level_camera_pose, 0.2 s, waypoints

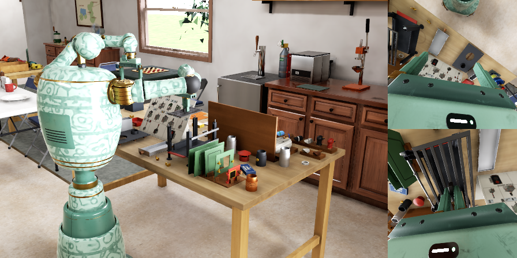R -44 590 2181, 0 100 0, -75 0 66, 10. L -352 432 2235, 0 100 0, -90 0 44, 110. Base. Camera 872, 0 31 95, 100 0 0
R489648795500600500425500566010 L412608809500600500410500544110 B500500500

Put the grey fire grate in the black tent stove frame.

R497653792500600500424500565000
